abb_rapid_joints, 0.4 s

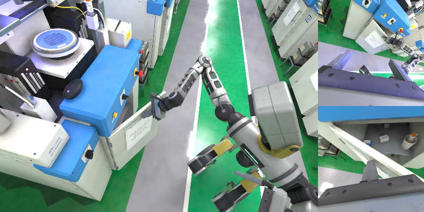R joints 47 111 -47 134 -121 58 68, 391 -455 664, 65 -31 -69, -43 -90 0, 0. L joints 98 33 -40 102 -70 89 39, 377 43 920, 19 -76 -62, -72 -54 43, 110. Torso joints 18. Camera 655 -34 1436, -39 -46 -80, -85 52 11
T_ROB_R: MoveAbsJ [47.2,110.6,-46.9,133.5,-121.0,58.2,68.3], vmax, fine, tool0;
T_ROB_R: g_MoveTo 0.0;
T_ROB_L: MoveAbsJ [97.9,33.2,-39.5,101.6,-70.5,89.4,38.7], vmax, fine, tool0;
T_ROB_L: g_MoveTo 110.0;
Set_torso [18.1];

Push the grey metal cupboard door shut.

T_ROB_R: MoveAbsJ [48.0,114.0,-54.0,128.7,-130.1,50.9,72.9], vmax, fine, tool0;
T_ROB_R: g_MoveTo 1.1;
